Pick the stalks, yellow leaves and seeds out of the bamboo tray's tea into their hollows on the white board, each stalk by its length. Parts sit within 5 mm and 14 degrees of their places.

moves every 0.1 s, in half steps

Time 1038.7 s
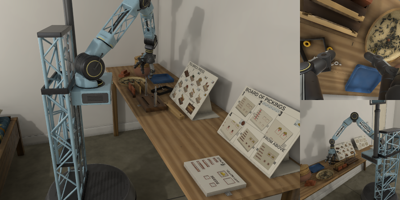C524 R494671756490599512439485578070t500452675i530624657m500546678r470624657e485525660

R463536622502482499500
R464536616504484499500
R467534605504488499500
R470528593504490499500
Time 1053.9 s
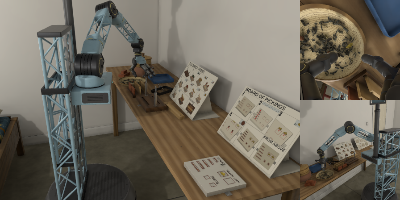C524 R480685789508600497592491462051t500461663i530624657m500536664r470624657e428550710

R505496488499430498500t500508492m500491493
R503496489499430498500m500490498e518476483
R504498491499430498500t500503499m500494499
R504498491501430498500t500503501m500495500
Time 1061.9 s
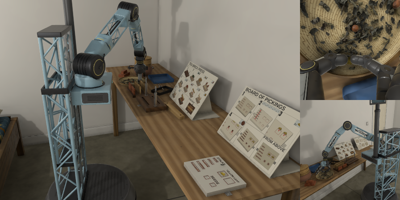C524 R481699790500599516501484599004t500483657i530617663m500511659r470617663e464549699

Ri500493505m500499500r500493505
Rm500498500
Rt500501500i500497502
Ri500499501
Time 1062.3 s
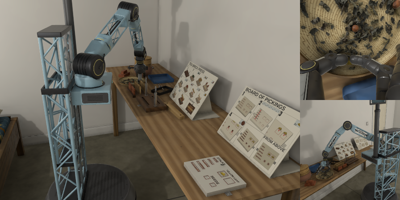C524 R481699790500599516501484599002t500484657i530612667m500509659r470611667e464549699

R500498500i500501500r500501500
R500492500i500502498r500502499
R500484500t500500501i500503497r500503498
R500478500i500505496m500501501r500504497
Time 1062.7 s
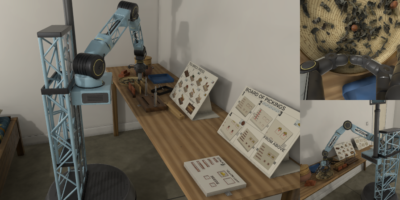C524 R481697790500599516501484599001t500484657i530613666m500509659r470614666e464548699

R499474498i500505496r500505496
R499466496t500501500i500510492m500504501r500510492
R497460490
R493466481
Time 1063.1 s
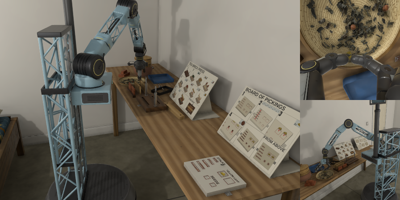C524 R480690788500599516501484599004t500485658i530623658m500512660r470624658e463543696

R491480475r500502498
R493492483
hold
R500500500r500502498
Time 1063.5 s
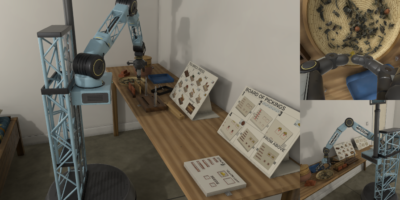C524 R479689786500599516501484599005t500485657i530624657m500513660r470622659e462540693

Rr500503497
hold
hold
hold
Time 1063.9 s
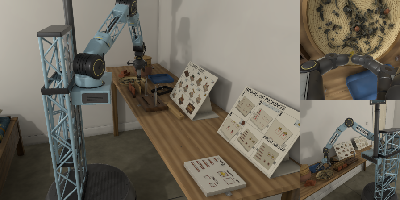C524 R479689786500599516501484599005t500485657i530624657m500513660r470622659e462540693

hold
hold
hold
hold
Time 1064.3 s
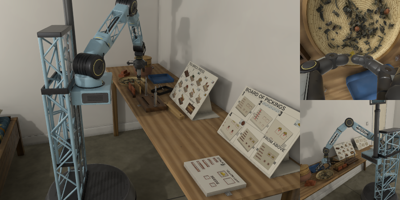C524 R479689786500599516501484599005t500485657i530624657m500513660r470622659e462540693

hold
hold
hold
hold
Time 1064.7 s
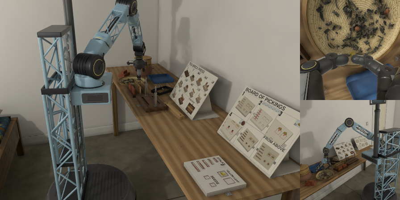C524 R479689786500599516501484599005t500485657i530624657m500513660r470622659e462540693

hold
hold
hold
hold
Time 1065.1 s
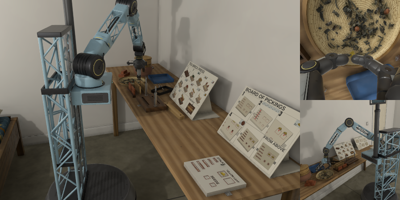C524 R479689786500599516501484599005t500485657i530624657m500513660r470622659e462540693

hold
hold
hold
hold
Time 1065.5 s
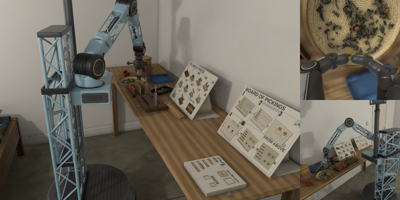C524 R479689786500599516501484599005t500485657i530624657m500513660r470622659e462540693

hold
hold
hold
hold
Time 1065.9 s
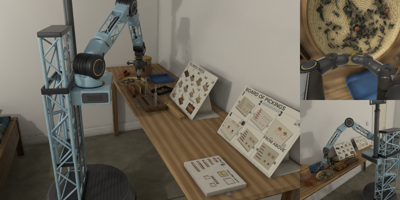C524 R479689786500599516501484599005t500485657i530624657m500513660r470622659e462540693

hold
hold
hold
hold
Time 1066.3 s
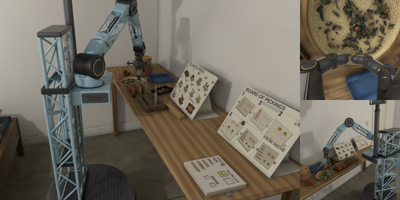C524 R479689786500599516501484599005t500485657i530624657m500513660r470622659e462540693

hold
hold
hold
hold
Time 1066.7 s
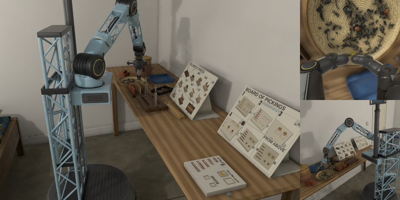C524 R479689786500599516501484599005t500485657i530624657m500513660r470622659e462540693

hold
hold
hold
hold
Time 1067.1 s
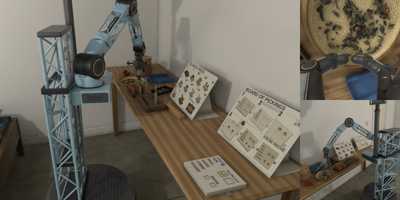C524 R479689786500599516501484599005t500485657i530624657m500513660r470622659e462540693

hold
hold
hold
hold
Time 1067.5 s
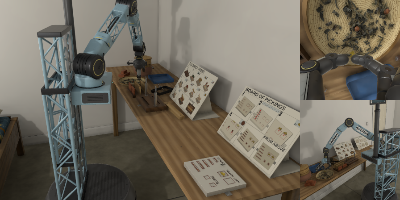C524 R479689786500599516501484599005t500485657i530624657m500513660r470622659e462540693

hold
hold
hold
hold
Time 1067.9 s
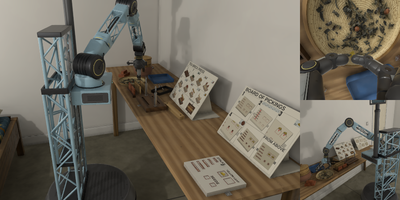C524 R479689786500599516501484599005t500485657i530624657m500513660r470622659e462540693

hold
hold
hold
hold
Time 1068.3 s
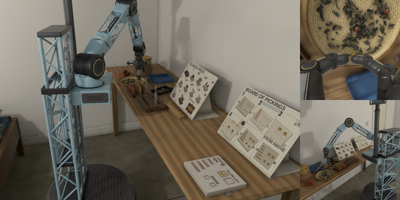C524 R479689786500599516501484599005t500485657i530624657m500513660r470622659e462540693

hold
hold
hold
hold
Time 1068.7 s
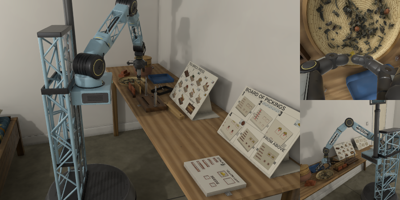C524 R479689786500599516501484599005t500485657i530624657m500513660r470622659e462540693

hold
hold
hold
hold
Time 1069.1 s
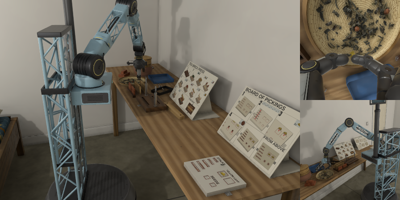C524 R479689786500599516501484599005t500485657i530624657m500513660r470622659e462540693

hold
hold
hold
hold
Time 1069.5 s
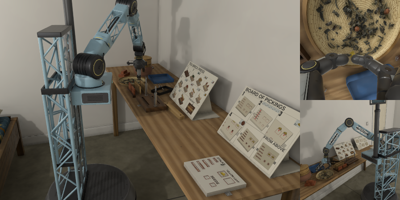C524 R479689786500599516501484599005t500485657i530624657m500513660r470622659e462540693

hold
hold
hold
hold
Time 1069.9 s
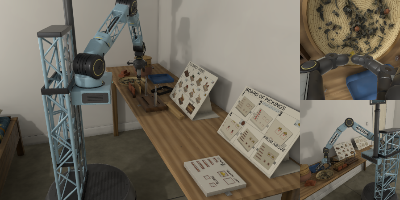C524 R479689786500599516501484599005t500485657i530624657m500513660r470622659e462540693

hold
hold
hold
hold
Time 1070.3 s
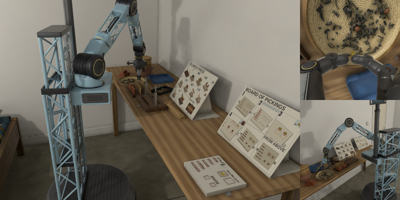C524 R479689786500599516501484599005t500485657i530624657m500513660r470622659e462540693

hold
hold
hold
hold
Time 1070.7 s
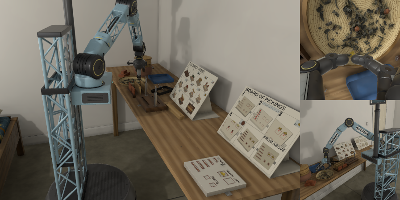C524 R479689786500599516501484599005t500485657i530624657m500513660r470622659e462540693

hold
hold
hold
hold
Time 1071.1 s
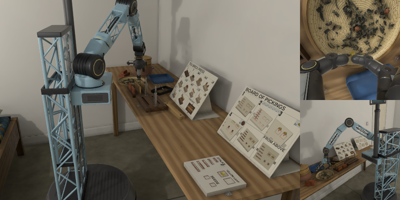C524 R479689786500599516501484599005t500485657i530624657m500513660r470622659e462540693

hold
hold
hold
hold
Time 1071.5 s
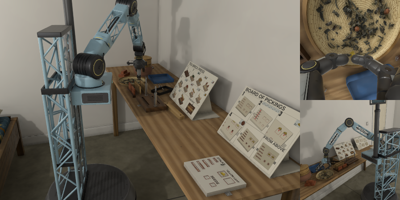C524 R479689786500599516501484599005t500485657i530624657m500513660r470622659e462540693

hold
hold
hold
hold
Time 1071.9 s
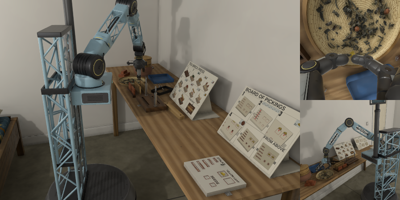C524 R479689786500599516501484599005t500485657i530624657m500513660r470622659e462540693

hold
hold
hold
hold
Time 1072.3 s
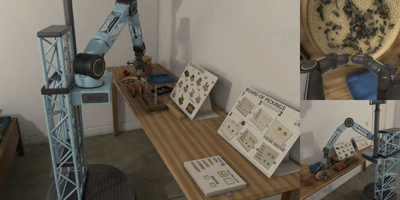C524 R479689786500599516501484599005t500485657i530624657m500513660r470622659e462540693

hold
hold
hold
hold
